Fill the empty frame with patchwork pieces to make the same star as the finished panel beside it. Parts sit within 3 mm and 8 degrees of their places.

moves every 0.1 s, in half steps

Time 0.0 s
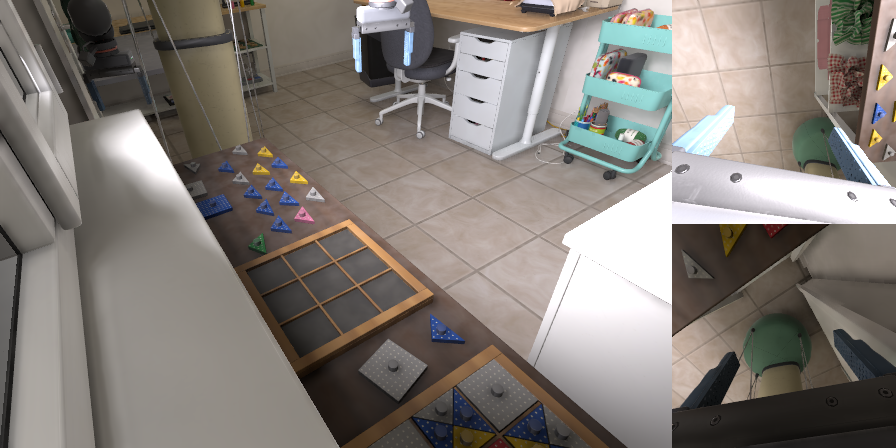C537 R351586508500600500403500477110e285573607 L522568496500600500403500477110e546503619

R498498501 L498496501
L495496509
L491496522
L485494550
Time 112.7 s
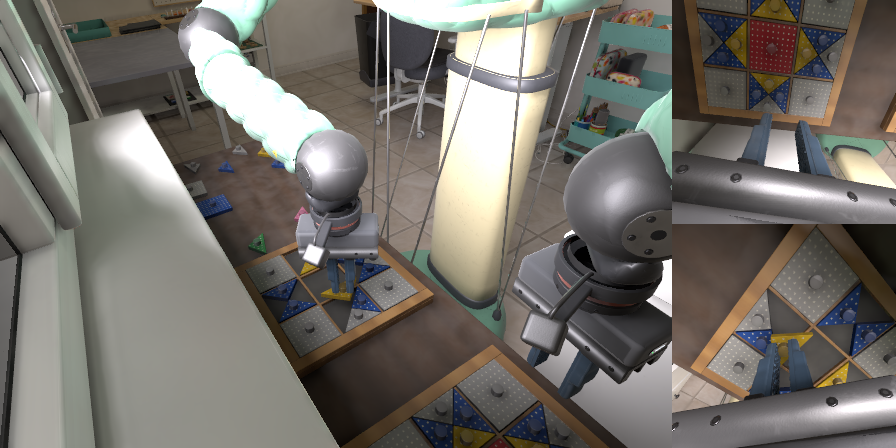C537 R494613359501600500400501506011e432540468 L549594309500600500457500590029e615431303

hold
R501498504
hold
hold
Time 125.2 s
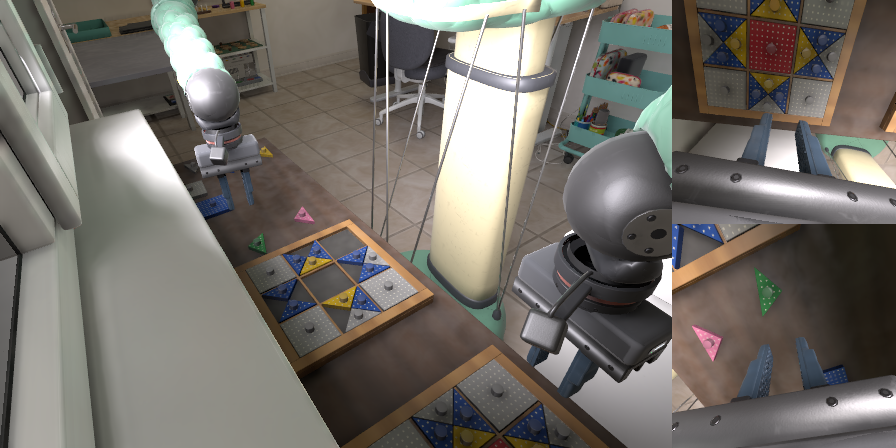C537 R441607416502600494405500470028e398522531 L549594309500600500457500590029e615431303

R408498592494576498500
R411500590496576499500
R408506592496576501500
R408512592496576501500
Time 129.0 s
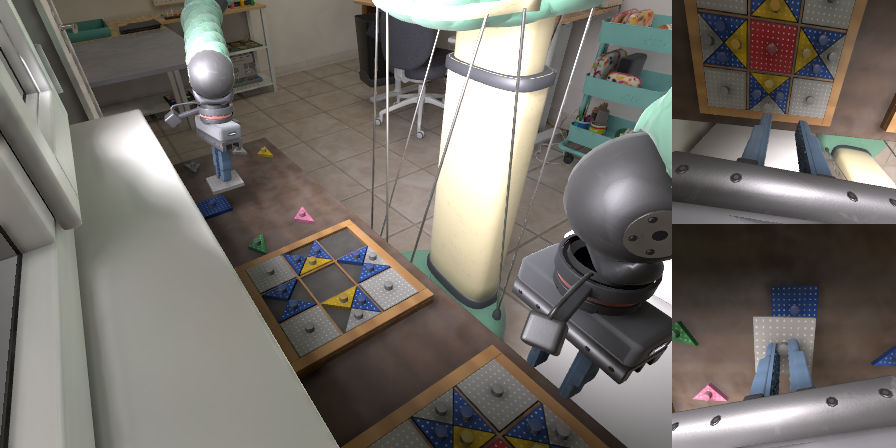C537 R431606437489599491432499573012e406531565 L549594309500600500457500590029e615431303

R605494435e509544405
R609496434500498500500e515546398
R607498434500496500500e520546397
R605500435e524546397
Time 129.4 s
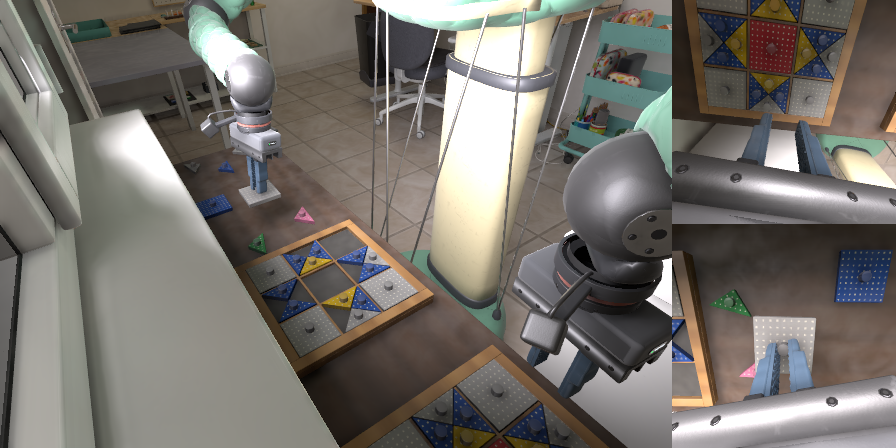C537 R454605423490599491430499572012e409540546 L549594309500600500457500590029e615431303

R605502435498498499500e531544394
R605502433498498499500e537542394
R607508434498496499500e544542392
R603514434e549540396
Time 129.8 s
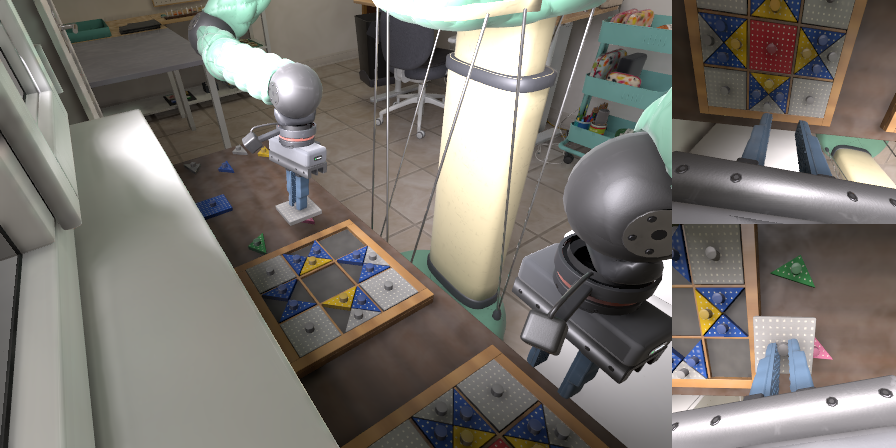C537 R476607408490599490429500570012e416549525 L549594309500600500457500590029e615431303

R600518438500498500500e555540399
R587518446500498500500e552532415
R568518462e542524435
R542514477
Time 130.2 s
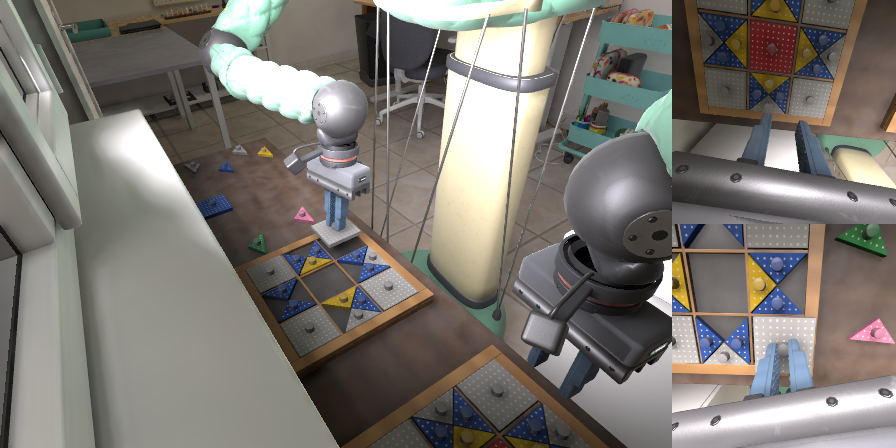C537 R491611397490599491428499570012e426556508 L549594309500600500457500590029e615431303

R517508491
R504502499
hold
R501498502
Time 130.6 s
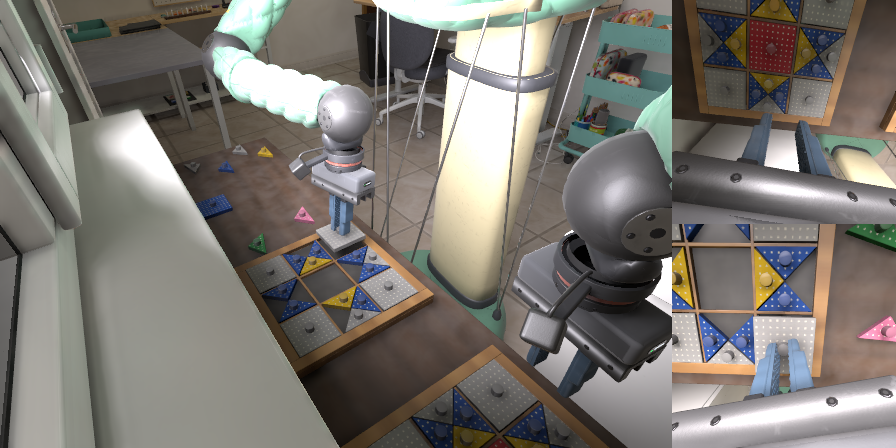C537 R493613396490599490428500570012e428557506 L549594309500600500457500590029e615431303

hold
hold
R501506502
R499516502
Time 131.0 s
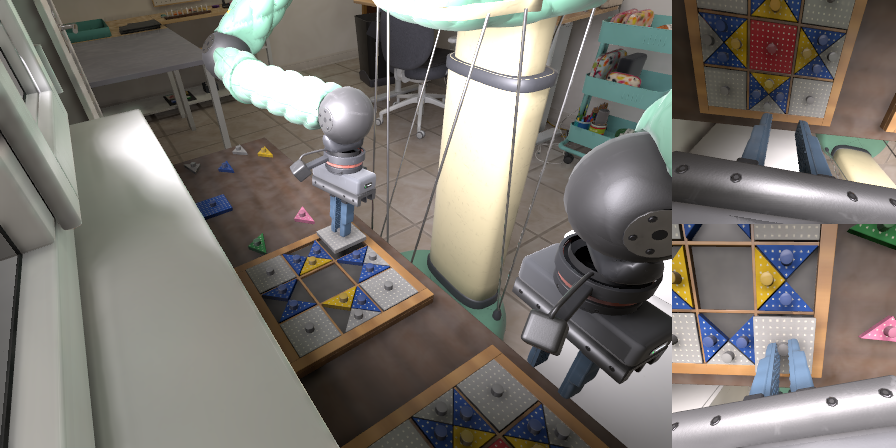C537 R493614396490599490428500570012e428558506 L549594309500600500457500590029e615431303

R499520502
R499518502
R501514502
R501510502
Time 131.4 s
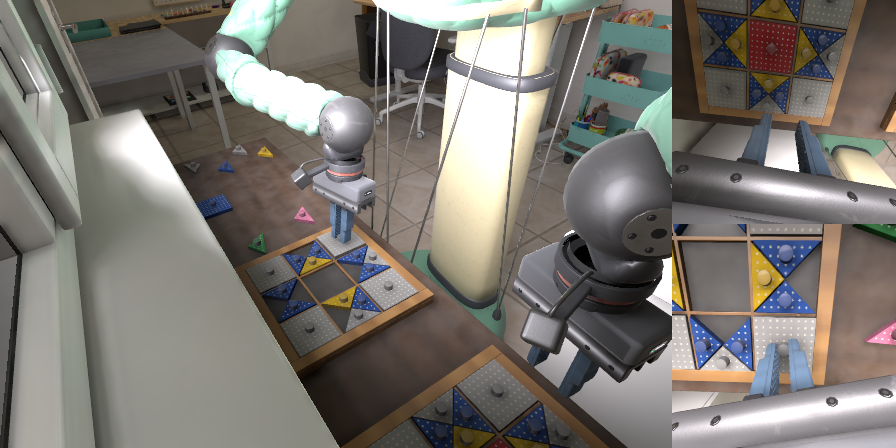C537 R493617396490599490428500570012e429559506 L549594309500600500457500590029e615431303

R501508502
hold
hold
R499496502
R499488502
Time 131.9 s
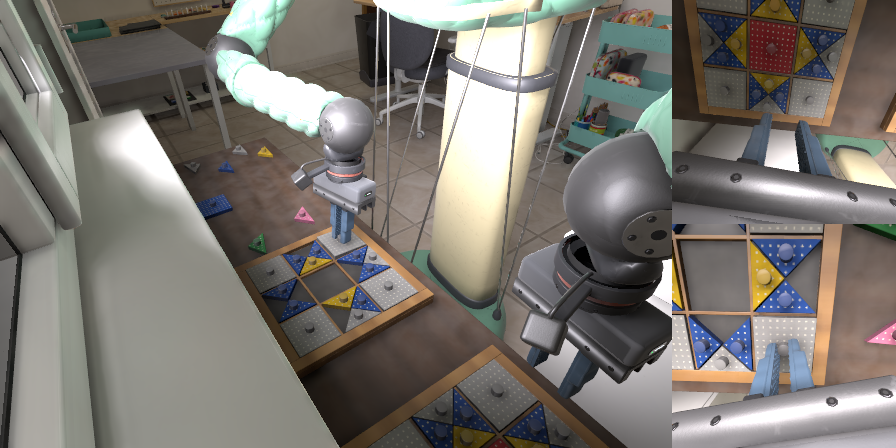C537 R493617396490599490428500570012e429559507 L549594309500600500457500590029e615431303

R501482502
R503480503
hold
hold
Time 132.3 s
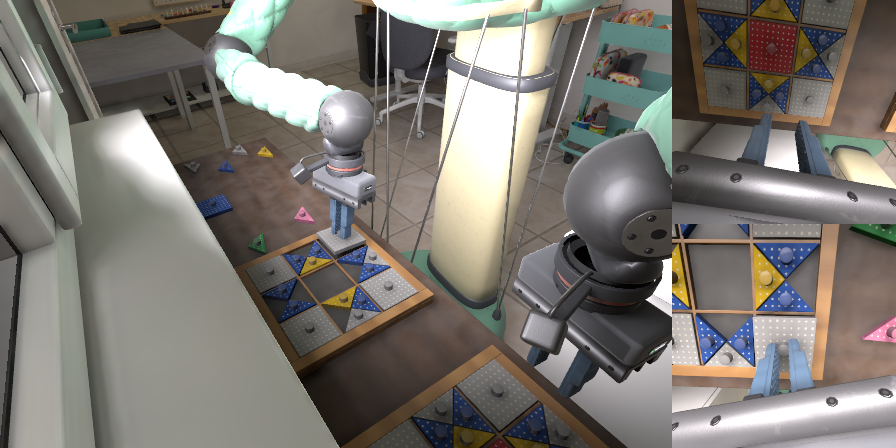C537 R493615396490599490428500570012e429558506 L549594309500600500457500590029e615431303

hold
R499500502
R501504504
R501508504
R501512504e500498492
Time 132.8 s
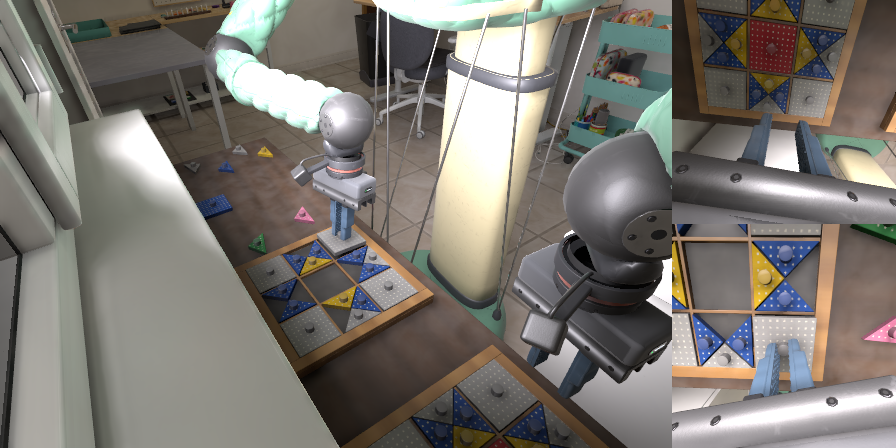C537 R493616396490599490428500570012e429559507 L549594309500600500457500590029e615431303

R503508505e500498492
R505502506
R505504506
R503506505
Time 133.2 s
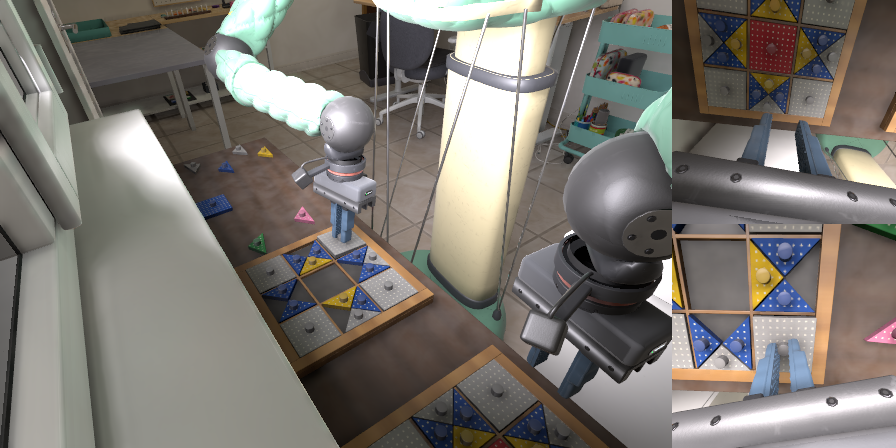C537 R493617396490599490428500570012e429559507 L549594309500600500457500590029e615431303

R503506503
R501504502
hold
hold
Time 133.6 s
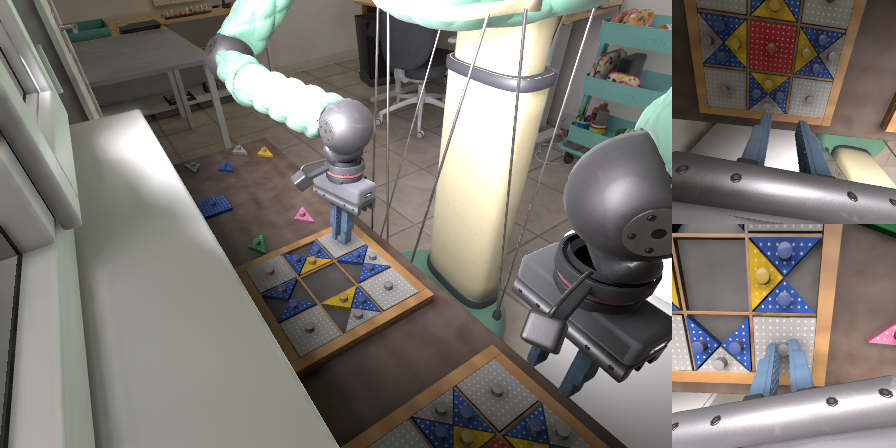C537 R493618396490599490428500570012e429559507 L549594309500600500457500590029e615431303

R501498502
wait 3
R501498502500500500510
R501498502500500500507
R501500502
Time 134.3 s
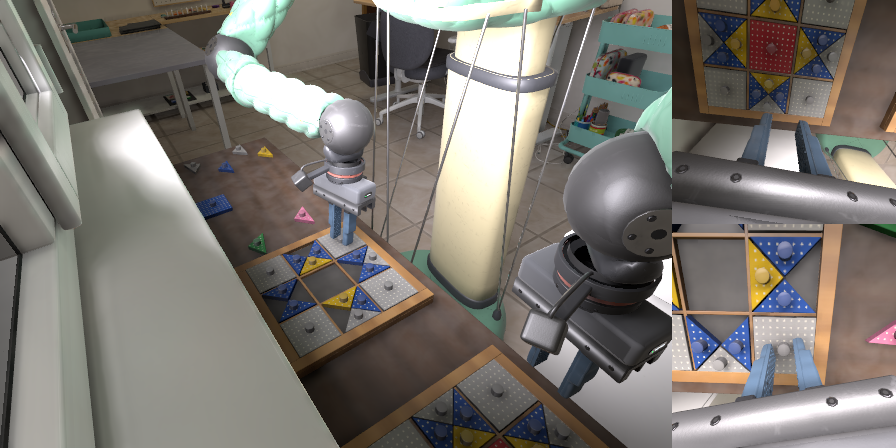C537 R493618396490599490428500570022e429559507 L549594309500600500457500590029e615431303

hold
R501498502
R501496502
R501492502
R501486502
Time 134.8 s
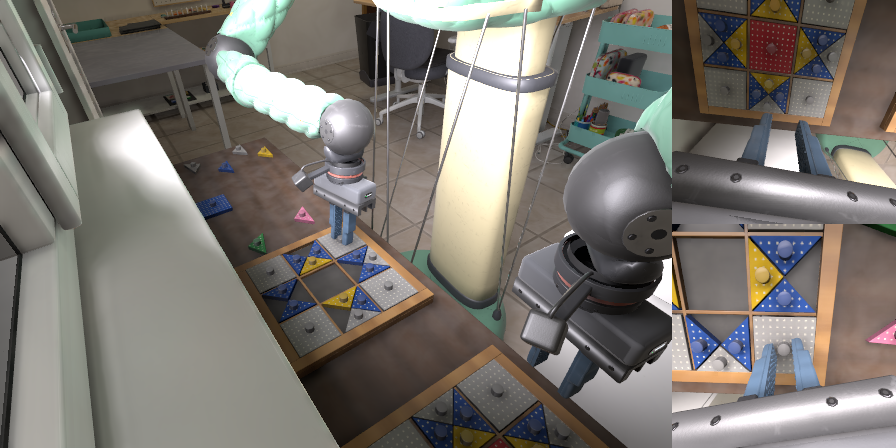C537 R493618396490599490428500570019e429559507 L549594309500600500457500590029e615431303

R498476506
R487466517500498500500
R469462535500498500509
R448464558502498499500e458470552
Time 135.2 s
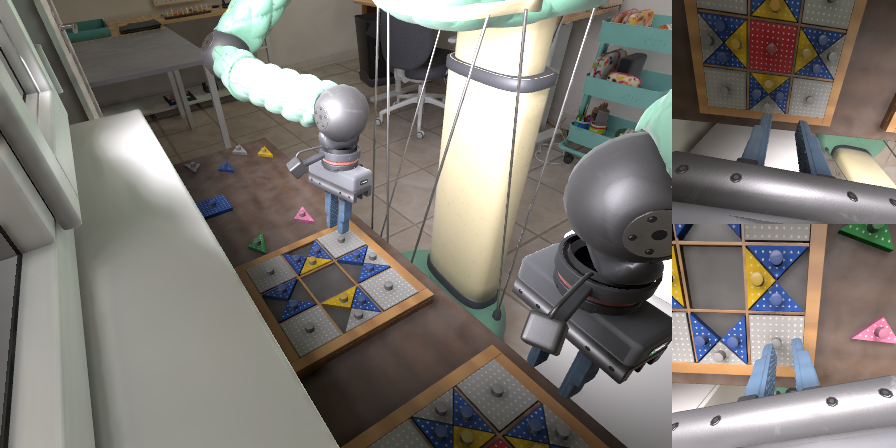C537 R492613398490599490428500569019e426557510 L549594309500600500457500590029e615431303

R431470578503498497500e449464575
R418480593503498497500e447460595
R413488597503496497500e452460605
R413490597503496497500e458456608
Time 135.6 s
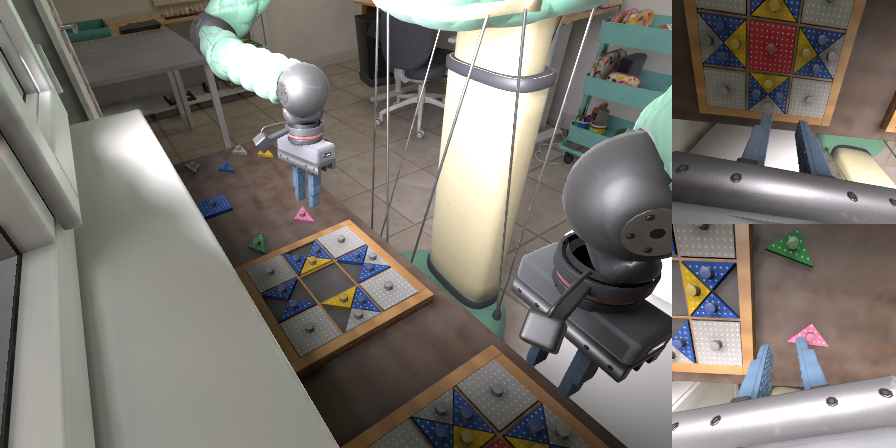C537 R474608417493599492426500568028e415549531 L549594309500600500457500590029e615431303

R413492597505498497500e464454608
R413492595505498497500e470450608
R413494595e477448608
R413498597503496497500e482446609
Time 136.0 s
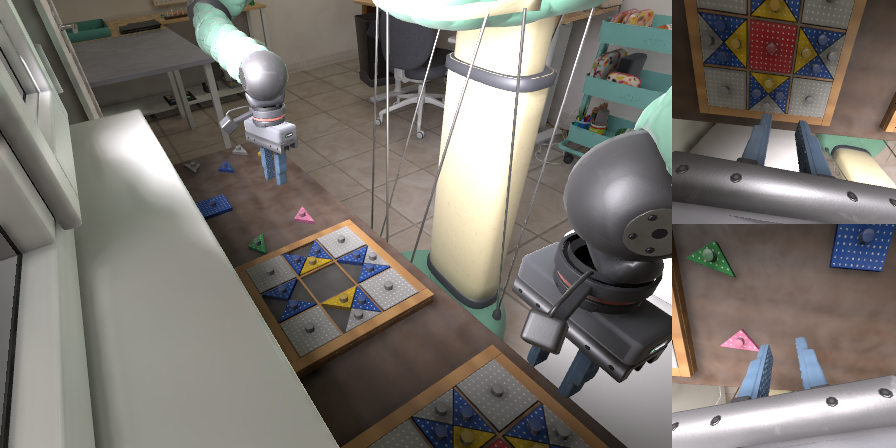C537 R456607438495600494425500566028e409538556 L549594309500600500457500590029e615431303

R413502597503496497500e488446605
R410502599505496497500e493444602
R415506598e499446596
R413512597503498497500
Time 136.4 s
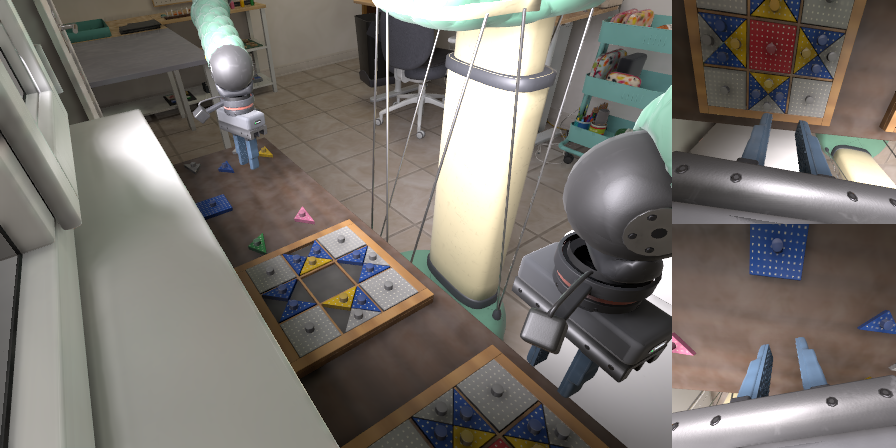C537 R438608458497600497423500564028e408526579 L549594309500600500457500590029e615431303

R415520596503496497500
R413524595505496497500
R423528586e512462560
R441524566502498499500
